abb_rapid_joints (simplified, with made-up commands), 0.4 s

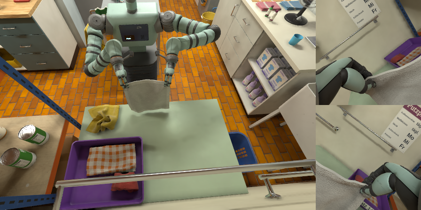R joints 64 23 -26 116 57 -122 95, 549 -41 1116, 40 20 -89, 91 0 41, 0, tips 12 31 106, 19 43 106, 2 41 106. L joints 80 74 -56 124 66 -76 102, 550 165 1114, 39 -21 -90, -92 0 -40, 0, tips 13 -34 104, 17 -44 105, 3 -42 103. Torso joints 241. Base. Camera 1023 79 1716, -50 5 -86, 8 100 1
T_ROB_R: MoveAbsJ [63.8,22.7,-25.7,115.9,56.7,-122.3,95.4], v10, fine, tool0;
T_ROB_R: g_MoveTo 0.0;
T_ROB_R: Set_thumb [12.2,31.1,105.8];
T_ROB_R: Set_index [18.8,43.2,105.9];
T_ROB_R: Set_middle [2.1,40.7,105.5];
T_ROB_L: MoveAbsJ [80.0,73.7,-56.2,123.5,65.8,-76.4,102.0], v10, fine, tool0;
T_ROB_L: g_MoveTo 0.0;
T_ROB_L: Set_thumb [12.9,-34.0,103.8];
T_ROB_L: Set_index [17.2,-43.5,105.0];
T_ROB_L: Set_middle [2.8,-42.2,103.3];
Set_torso [240.9];
Set_base [0.0,0.0,0.0];

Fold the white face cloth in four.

T_ROB_R: MoveAbsJ [63.8,22.7,-25.7,115.9,56.8,-122.3,95.4], v10, fine, tool0;
T_ROB_R: Set_thumb [16.9,65.3,88.2];
T_ROB_R: Set_index [14.7,20.8,94.0];
T_ROB_R: Set_middle [3.9,30.2,99.0];
T_ROB_L: g_MoveTo 0.6;
T_ROB_L: Set_thumb [16.4,-59.0,90.5];
T_ROB_L: Set_index [16.2,-25.7,96.0];
T_ROB_L: Set_middle [3.7,-36.6,100.4];
Set_base [0.1,0.0,0.0];
